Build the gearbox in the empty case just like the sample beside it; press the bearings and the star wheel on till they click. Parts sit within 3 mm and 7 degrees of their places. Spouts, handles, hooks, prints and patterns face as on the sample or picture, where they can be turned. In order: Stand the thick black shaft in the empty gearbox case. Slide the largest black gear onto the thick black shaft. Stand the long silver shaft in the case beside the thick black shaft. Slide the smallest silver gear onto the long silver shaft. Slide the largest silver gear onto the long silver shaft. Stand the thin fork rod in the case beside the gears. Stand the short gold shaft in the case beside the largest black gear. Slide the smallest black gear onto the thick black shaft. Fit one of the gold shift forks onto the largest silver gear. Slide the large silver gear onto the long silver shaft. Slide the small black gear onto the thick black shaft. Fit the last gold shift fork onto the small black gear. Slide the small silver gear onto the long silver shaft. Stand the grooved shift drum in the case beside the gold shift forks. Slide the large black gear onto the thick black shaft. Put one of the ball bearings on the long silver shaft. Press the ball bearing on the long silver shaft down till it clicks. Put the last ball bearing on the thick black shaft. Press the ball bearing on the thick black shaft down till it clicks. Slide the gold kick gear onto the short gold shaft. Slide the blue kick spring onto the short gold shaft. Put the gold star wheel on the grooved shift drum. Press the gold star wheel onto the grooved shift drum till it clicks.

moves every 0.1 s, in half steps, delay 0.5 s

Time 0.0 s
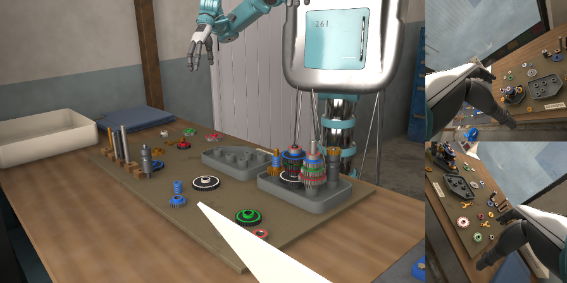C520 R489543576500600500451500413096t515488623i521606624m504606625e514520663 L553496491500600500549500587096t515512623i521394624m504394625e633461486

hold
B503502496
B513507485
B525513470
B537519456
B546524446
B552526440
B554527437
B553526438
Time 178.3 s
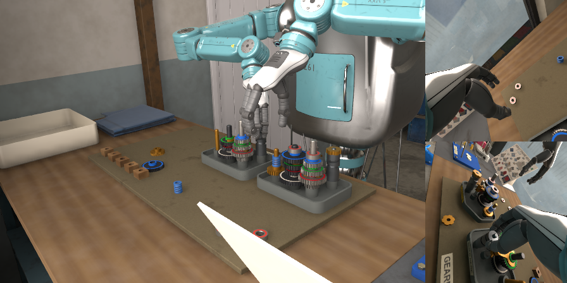C520 R527575482500600499488499401021t515527625i524563625m506563626e480524560 L522550415500600500579500561063t515492624i524415625m507415625e612509407

R500498500t500499500i500502500m500502500
Rt500498500i500503500m500503500
Rt500494499i500506500m500509499
Rt500493499i500508500m500509499
Rt500496500
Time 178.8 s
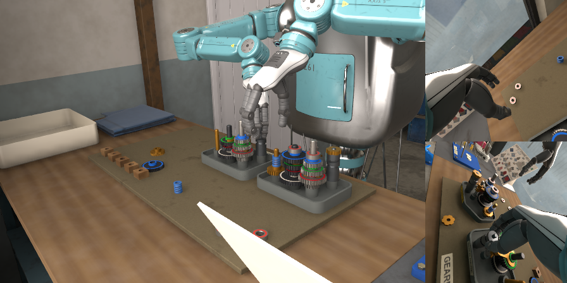C520 R527575482500600499488499401025t515525625i524565626m506564627e480523560 L522550415500600500579500561063t515492624i524415625m507415625e612509408

Rt500499500
R500498500i500502500
R500486500t500495500i500507500m500506500
R500468500t500489500i500512500m500512500
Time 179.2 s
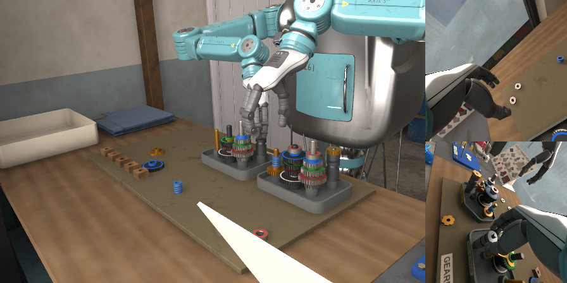C520 R527575482500600499488499401033t515521625i524569626m506570626e479523560 L523550415500600500579500561063t515492624i524415625m507415625e612509408

R497444500t500484500i500516500m500516500
R489426502500498500500e493446507
R460424504500490500500
R431438507500482500500
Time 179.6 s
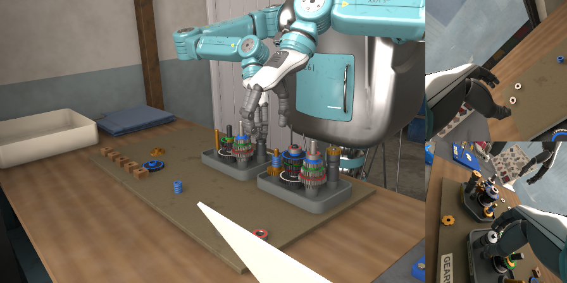C520 R527574482500600499488499401041t515519624i524574626m506575626e479523560 L523550415500600500579500561063t515492624i524415625m507415625e612509407

R407474510500476500500
R397506510500474500500
R391528511500474500500
R391534511500474500500
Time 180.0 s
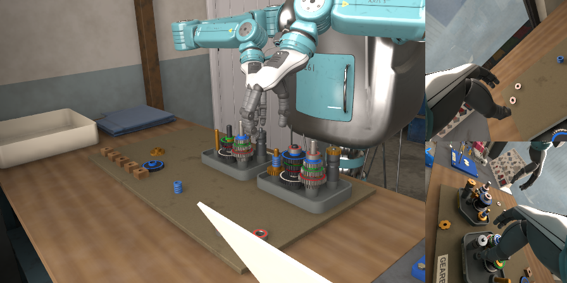C520 R525562482500600499489499401072t515504625i524591626m506590626e479516561 L523550415500600500579500561063t515492624i524415625m507415625e612509407

R391536511502472501500
R391534511500472503500
R393534509499472502500
R394536511500474500500
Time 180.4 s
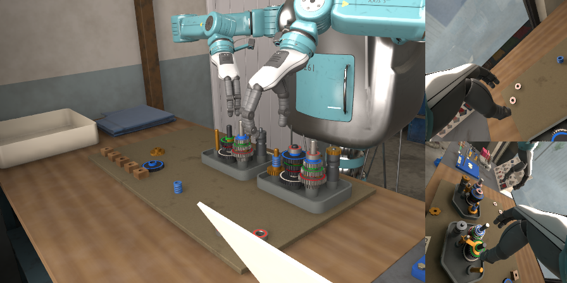C520 R506558484500600499506499400074t515502624i524591626m506591626e477512574 L522550416500600500579500561063t515492624i524415625m507415625e612509407

R394536511502474501500
R397540510500474503500
R405556509500476503500
R418570508500478503500e510526438
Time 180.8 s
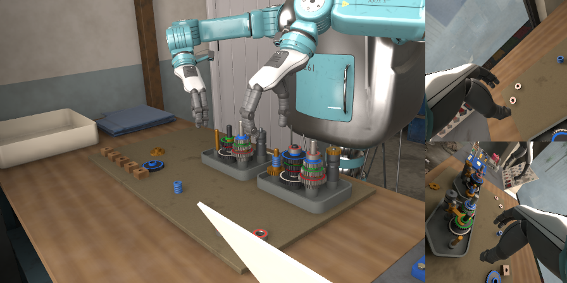C520 R484566486500600500525500403074t515502624i524591626m506591626e477516581 L523550415500600500579500561063t515492624i524415625m507415625e612509407

R444574507499486502500e511526447
R468568504499492502500
R486552502500498503500
R496530499
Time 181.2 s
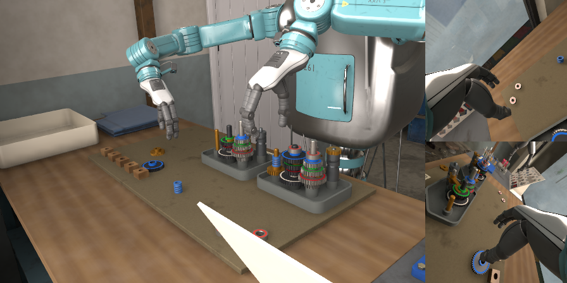C520 R463574489501600500542500409074t515502624i524591626m506591626e477522575 L523550415500600500579500561063t515492624i524415625m507415625e612509407

R498512499
R500504500
hold
hold
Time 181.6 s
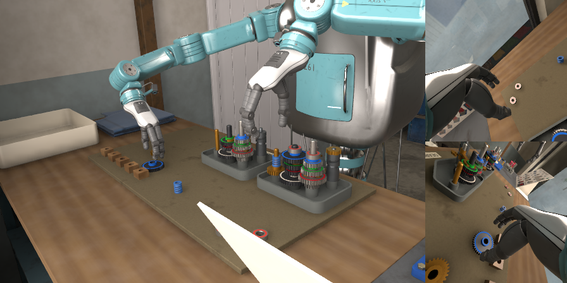C520 R453588490501600499551499414074t515502624i524591626m506591626e480528564 L523550416500600500579500561063t515492624i524415625m507415625e612509408

hold
R500516500t500505500i500497500m500495500
R500532500500498500500
R500534500i500497500
R498522499t500504500i500497500m500495500
R500512500t500504500i500497500m500495500
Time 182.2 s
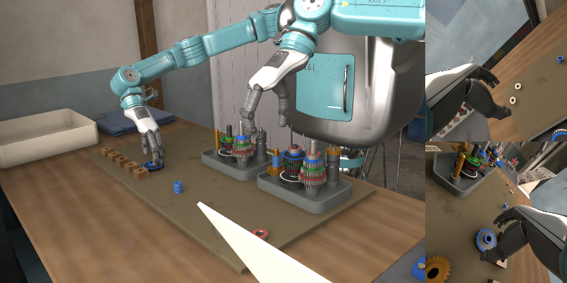C520 R452591489500600500550500413074t515502624i524591626m506591626e480530563 L523550416500600500579500561063t515492624i524415625m507415625e612509408

Rt500504500i500497500m500495500
Rt500504500i500497500m500495500
Rt500499500i500496500m500495500
R499502502m500495500
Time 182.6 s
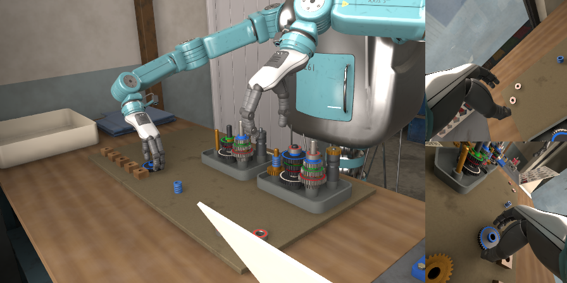C520 R452596490500600500551500414066t515507624i524588626m506587626e482533561 L522550415500600500579500561063t515492624i524415625m507415625e612509408

Ri500496500m500494500
Ri500496500
Ri500496500m500494500
Ri500495500m500499500
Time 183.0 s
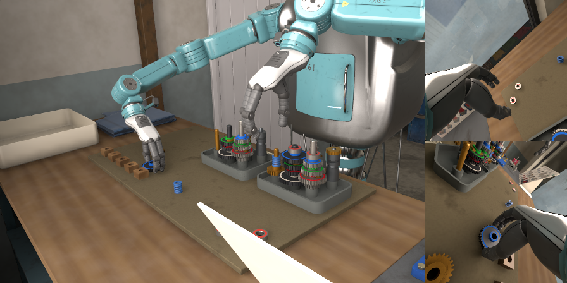C520 R452597489500600499551499414059t515510624i524585626m506584626e482533561 L523550415500600500579500561063t515492624i524415625m507415625e612509408

Rt500502500i500499500m500498499
Rt501508500i500497500m500496499
Rt501513499i499495499m500493498
Rt501513499i499493499
Rt500514499i499491499m500492499
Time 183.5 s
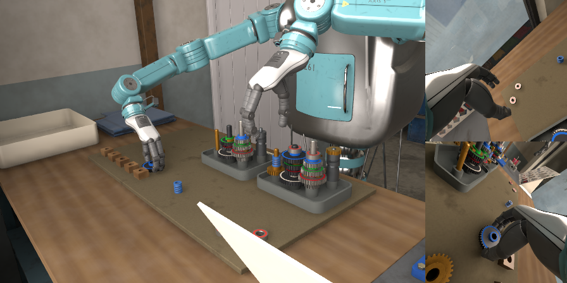C520 R452596489500600499551499414056t515508624i524579626m506580626e482533561 L523550415500600500579500561063t515492624i524415625m507415625e612509408

R500500500
hold
Rm500492498
hold
hold
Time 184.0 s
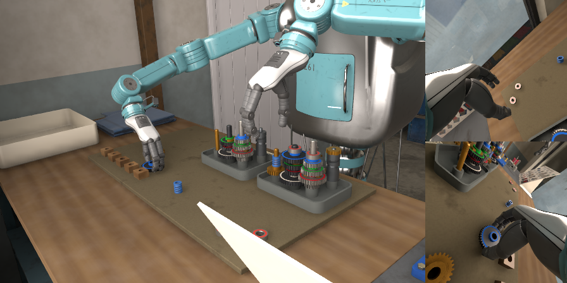C520 R452597489500600500551500414053t515511624i524579626m506578625e482533561 L523550416500600500579500561063t515492624i524415625m507415625e612509408

R499486502
R502468501502502501500
R515444496500508500500
R533430494500514500500
R555426495500526500500e483458569
R575434495500534500500e486456571
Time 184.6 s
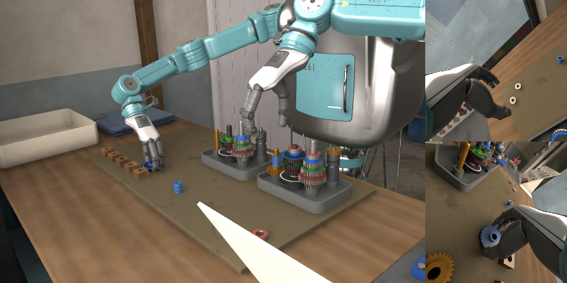C520 R452597489500600500551500414052t515510624i524578626m506578625e482533561 L523550415500600500579500561063t515492624i524415625m507415625e612509408

R586444493498538499500e492460563
R587454491500538497500
R586456493500538497500
R586458493500538497500
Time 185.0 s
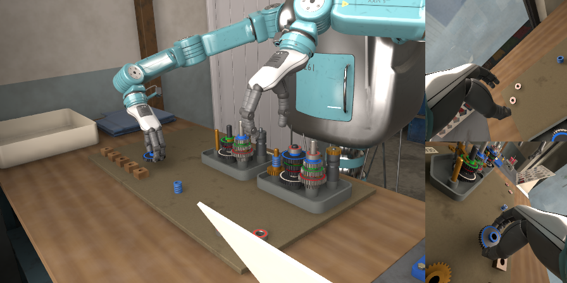C520 R455587489499600500546500411052t515510625i524577626m506578625e479529568 L522550415500600500579500561063t515492624i524415625m507415625e612509408

R586458493498538499500
R586458493500540497500
R586460493500540497500
R583464490500538497500
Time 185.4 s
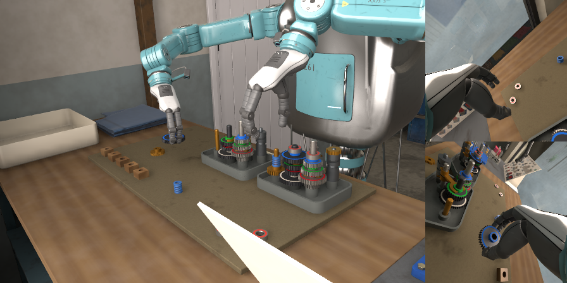C520 R471575488499600500522501402052t515510625i524577626m506578625e477520580 L522550416500600500579500561063t515492624i524415625m507415625e612509408

R575478492498534499500
R563494494500530500500
R540510496500520500500
R518518498
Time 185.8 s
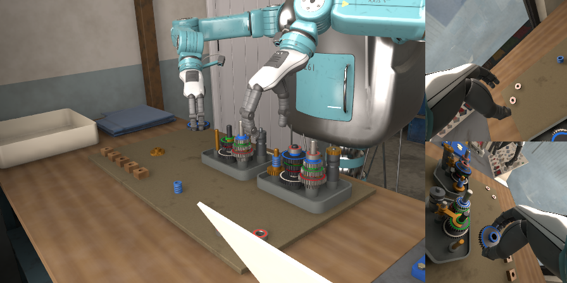C520 R491566486499600500491500400052t515510625i524577626m506578625e477514581 L522550415500600500579500561063t515492624i524415625m507415625e612509408

R504516501501502498500
R502510501
hold
hold
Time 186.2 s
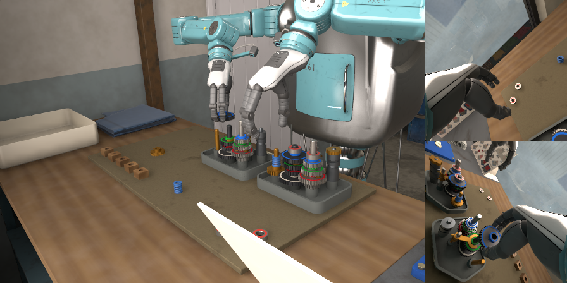C520 R504562485499600500471499404052t515510625i524577626m506578625e477514574 L523550415500600500579500561063t515492624i524415625m507415625e612509408

hold
hold
hold
R498500499500502500500
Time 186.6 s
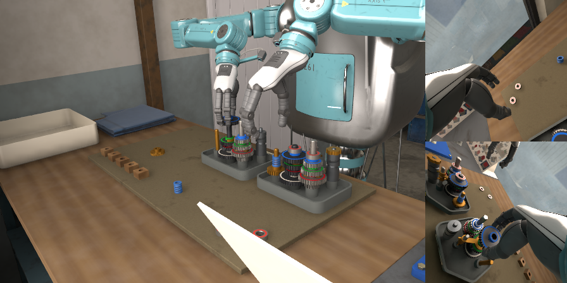C520 R507565485500600500467500406052t515510625i524577626m506578625e477516571 L522550416500600500579500561063t515492624i524415625m507415625e612509408

R500502497
R500506497
R501510498
R500510500e500500500
R500510500
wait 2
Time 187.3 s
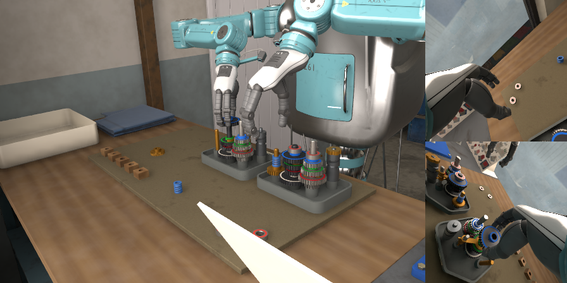C520 R506566484500600500466500406052t515510625i524577626m506578625e477516571 L522550415500600500579500561063t515492624i524415625m507415625e612509408

hold
hold
hold
R500510500m500493499
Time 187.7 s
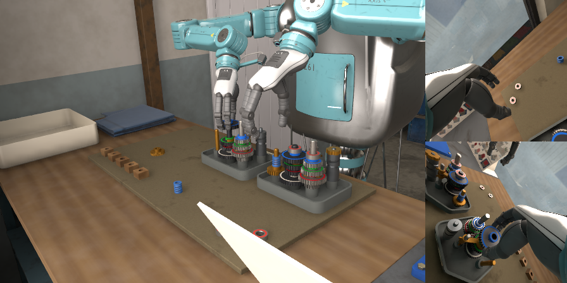C520 R506568484500600500466500406052t515510625i524577626m506578625e477517571 L523550415500600500579500561063t515492624i524415625m507415625e612508408

R500522500
R500530500
R500528500
R500520500
R500510500
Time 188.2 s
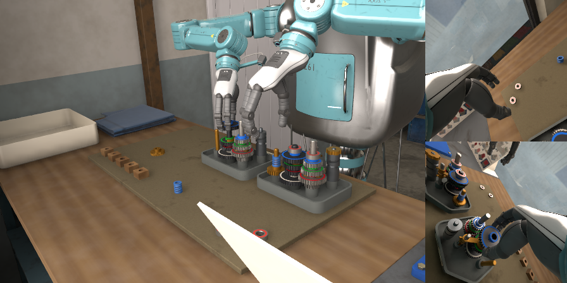C520 R506568484500600500466500406052t515510625i524577626m506578625e477517571 L522550415500600500579500561063t515492624i524415625m507415625e612509408

R500504500
hold
hold
Rt500507499i500496499m500497499
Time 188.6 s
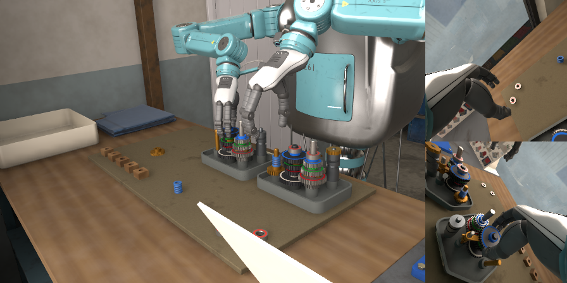C520 R506574484500600500466500406052t515510625i524577626m506578626e478520571 L522550415500600500579500561063t515492624i524415625m507415625e612509408

R500498500t499500500i500499500m500499500
Rt500499500i500501500m500501500
Rt500499500i500502500m500502500
Rt500499500i500503500m500503500
Rt500498500i500503500m500503500
Rt500493500i500510500m500510500
Rt501494500
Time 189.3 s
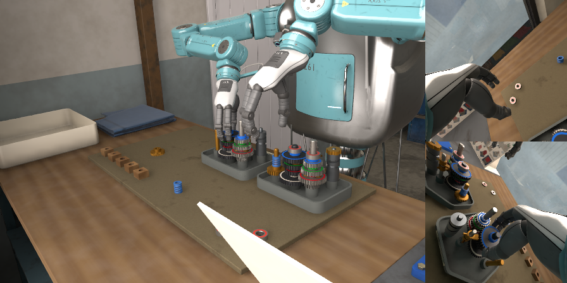C520 R506575484500600500466500406054t514509624i524578626m506578626e478521571 L522550415500600500579500561063t515492624i524415625m507415625e612509408

Rt501497500
Rt501501500
R500492500 L499510494500498500500t500494500i500506500m500505500
R502480501t500501500 L493528485500494500500
R498462503 L489552475500490500500t500494500m500505500
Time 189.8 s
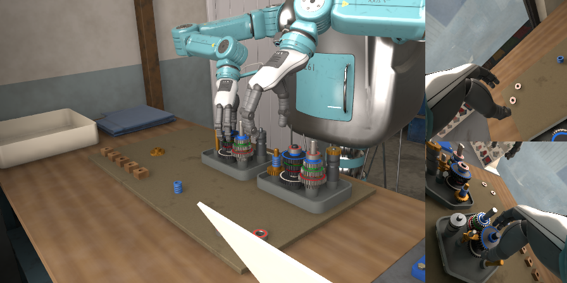C520 R506575484500600500466500406066t514504624i524585626m506586626e478521571 L523550415500600500579500561063t515492624i524415625m507415625e612508408

R490444507500498500500e495462514 L484572464500486500500t500495500i500504500m500505500
R473436517500496500500e496456534 L483586458500484500500t500499500i500501500m500501500
R452438532500494500500e498460558 L481590457500484500500t500495499i499503500m500503499
R436450545500494500500e501472577 L482592460499484502500t499500500i500501500m500501500
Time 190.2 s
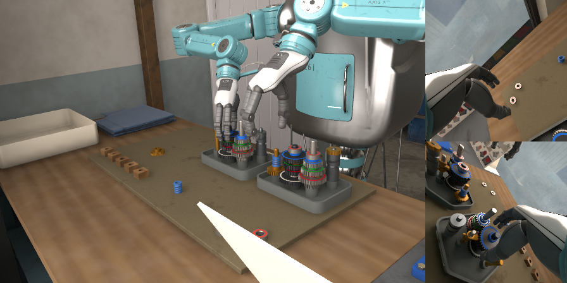C520 R506574484500600500466500406071t515503624i524589626m506590626e478521571 L522551415500600500578500562058t515490624i524417625m507417625e612509408

R427462554500494500500e507480586 L484594464499486502500t500495500i500503500m500504500
R423470556500492500500 L487588471500488500500t500500501i500501500m500501500
R423472556500492500500 L491574481500492500500
R424476554500492500500 L496558492i500499500m500499500
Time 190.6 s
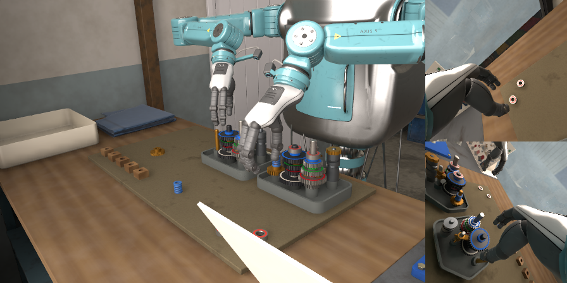C520 R503563487500600500468500405071t515503624i524589626m506590626e477514574 L519566407500600500572500570049t516485624i524422625m507421625e609515408

R428476549500492500500 L498536496t500501500
R441482541500494500500 L500518500
R455486532500496500500 L500506500
R472492519
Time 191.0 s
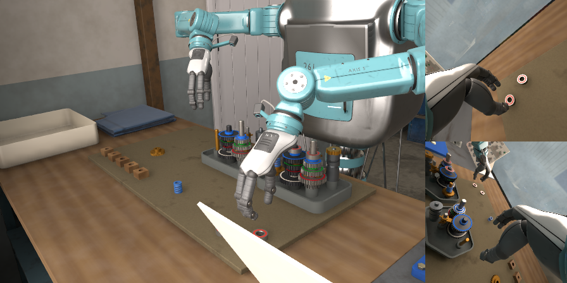C520 R486554499500600500474500403071t515503624i524589626m506590626e479509595 L516587400500600501565499576044t515483625i524424625m507424625e604525411

R487496508502498501500
hold
R500500500
hold
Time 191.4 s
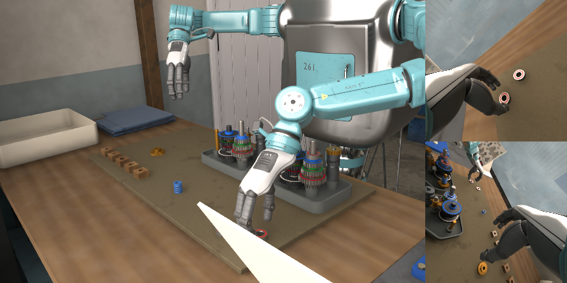C520 R473550508500600499478499402071t515503624i524589626m506590626e482509604 L516592400500600500564500577045t515483625i524423625m507423625e603528412

hold
L502512501500498500500t500494500i500505500m500505500
L503524502
L502526501t500494500m500505500
L500518500t500495499i500504500m500505500
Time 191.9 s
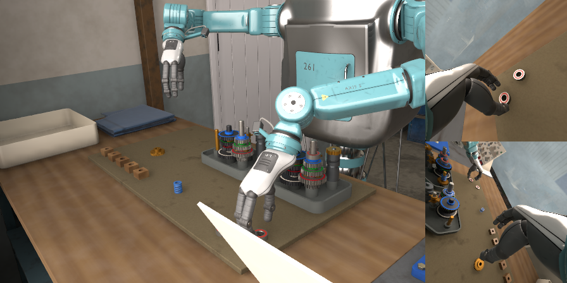C520 R472550509499600500479500402071t515503624i524589626m506590626e482509605 L516592399500600500564500577045t515484625i524423625m507423625e603528412

L500510500t500495499i500504500m500505500
Lt500495500i500504500m500505500e498496499
Li500504500m500505500
Lt500497500i500504500m500505500
Lt499500500i500504500m499500500
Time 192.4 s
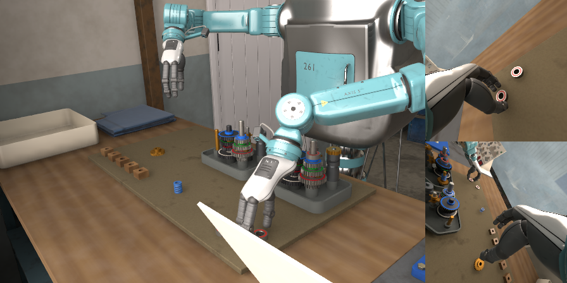C520 R472550509499600500479500402071t515503624i524589626m506590626e482509605 L516595400500600500564500577035t515478625i524428625m507428625e603530412

L501500498i500504500m500499499
Li500505500
Lt500496500i500501500m500502500
Lt501491498i499502499m500505499
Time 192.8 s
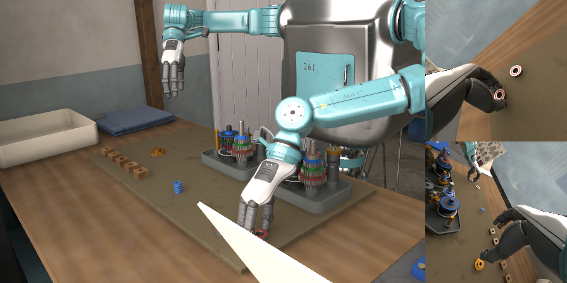C520 R472550509499600500479500402071t515503624i524589626m506590626e482509605 L516596400500600500564500577025t515474625i524433625m507434626e603530412

Lt501490498
Lt501492498m500503499
Lt501492498i500503499m500504499
Lt501491498i500504499
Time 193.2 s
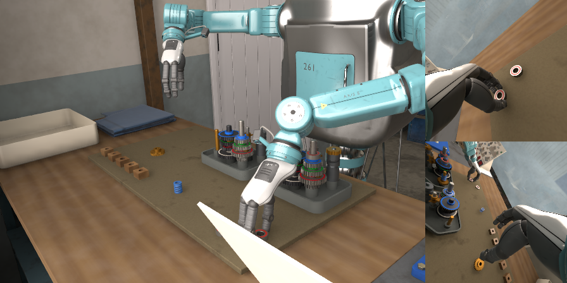C520 R472550509499600500479500402071t515503624i524589626m506590626e482509605 L516596400500600500564500577025t515475625i524436626m506433625e603530412

L500492500m500505499
L499478502m500505498
L499460509497502500500t501491498
L500442524498504499500i499504499m499506498
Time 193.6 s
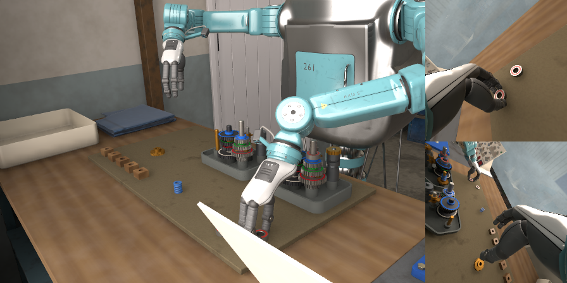C520 R472550509499600500479500402071t515503624i524589626m506590626e482509605 L516596400500600500564500577023t515472625i523435625m506434625e603530412

L498434548500508500500t501490497
L496434571500514500500i499505499e499468494
L498444589500518500500t500489497e492472497
L499452598501520498500e487478501
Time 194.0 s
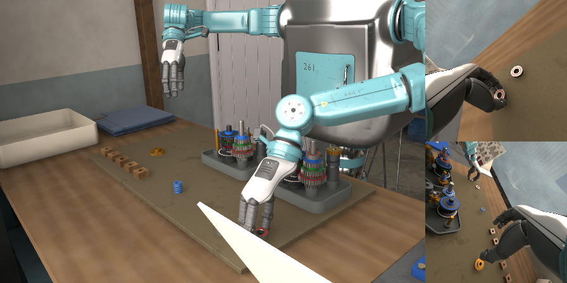C520 R472550509499600500479500402071t515503624i524589626m506590626e482509605 L516595400500600500564500577022t515472624i524436625m507434626e603529412

L497458601501520498500t500488497i499506498m500507497e479484505
L496460603500520500500e473484507
L496460603500520500500
L497460601501520498500m500506498
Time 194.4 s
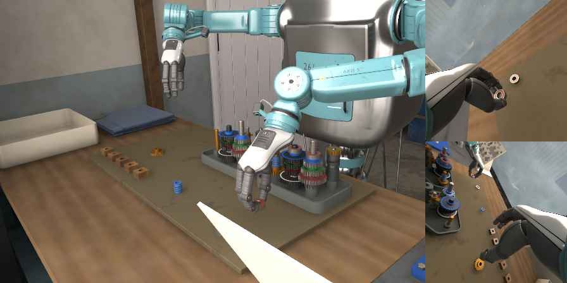C520 R472550509499600500479500402071t515503624i524589626m506590626e482509605 L516582409499600499568501573022t516472624i524436625m506435625e604524411

L497460601501520498500
L497460601501520498500
L497458601500520500500e454478524
L497460601500520500500e451474527
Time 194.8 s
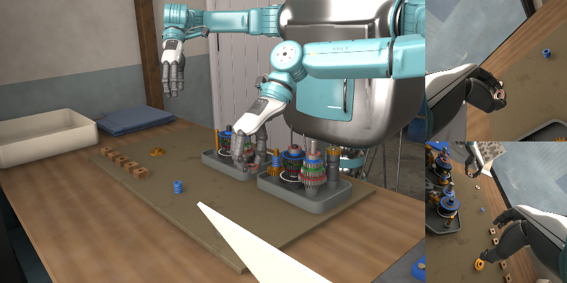C520 R472550509499600500479500402071t515503624i524589626m506590626e482509605 L515573429500600499578501563021t515472624i524436625m506435625e600520411

L497466596502520501500e451478531
L496478588503518500500
L497492566501514498500
L500506537
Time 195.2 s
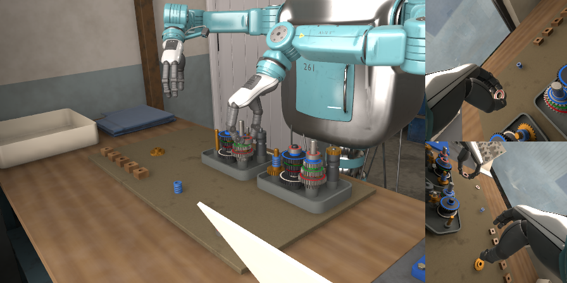C520 R472550509499600500479500402071t515503624i524589626m506590626e482509605 L514564450500600499586500551021t515472624i524436625m506435625e592517415

L500514514500504500500
L499510504
L499504502
L500502500
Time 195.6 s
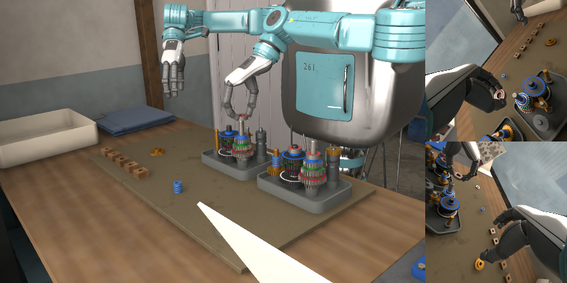C520 R472550509499600500479500402071t515503624i524589626m506590626e482509605 L514558470499600500592501539021t515472624i524436625m506435625e582513421

hold
hold
hold
hold
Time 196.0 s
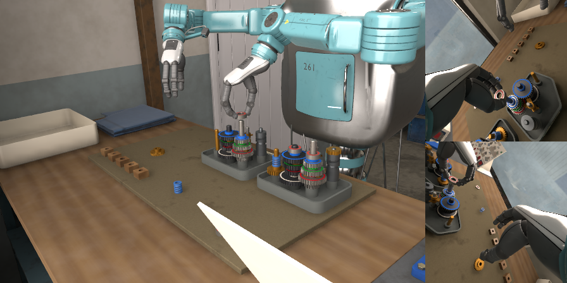C520 R472550509499600500479500402071t515503624i524589626m506590626e482509605 L514559475500600500594500535021t515472624i524436625m506435625e579514423

hold
L503504500
L503508500
L501512498
L500512500
L500512500
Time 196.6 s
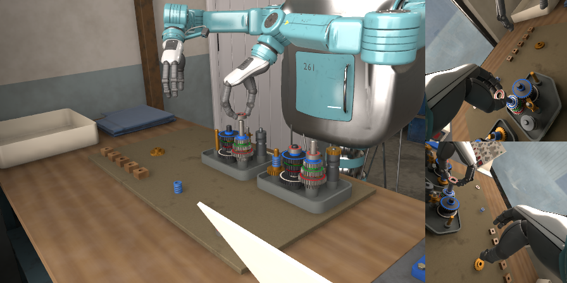C520 R472550509499600500479500402071t515503624i524589626m506590626e482509605 L514559475500600500594500535021t515472624i524436625m506435625e579514423

hold
hold
hold
L500508500t500485496i499506498m500508497
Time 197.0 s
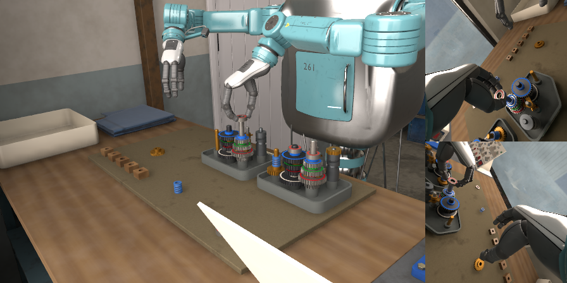C520 R472550509499600500479500402071t515503624i524589626m506590626e482509605 L514561475500600500594500535021t515472624i524436625m506435625e579515423

L500518500t502475491i498511496m500513494
L500530500t502471489i498513495m499515493
L500536500t503470489i498514496m499516493
L500530500
L500520500
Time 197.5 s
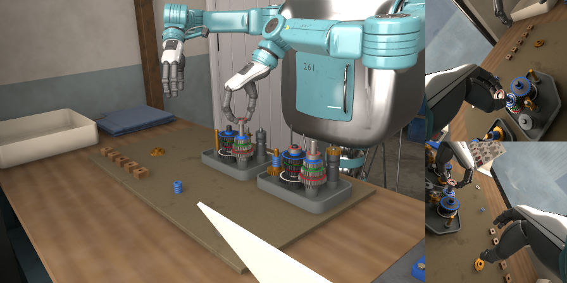C520 R472550509499600500479500402071t515503624i524589626m506590626e482509605 L514562475500600500594500535021t515472624i524436625m506435625e579516423

L500514500i498513495
L502512501
L503514500
L503518500e500502500
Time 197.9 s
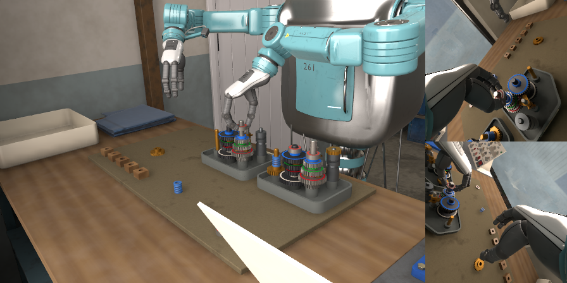C520 R472550509499600500479500402071t515503624i524589626m506590626e482509605 L514568475500600500594500535020t515471624i523437625m506435625e579519423

L503520500
L504524501
Lt503470488m500514495
hold
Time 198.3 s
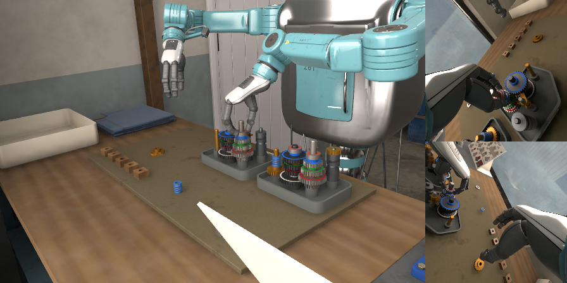C520 R472549509499600500479500402071t515503624i524589626m506590626e482509605 L514571475499600500594501535020t515471624i523438625m506436625e580521423

L504514498
L501508498
L501508498
hold
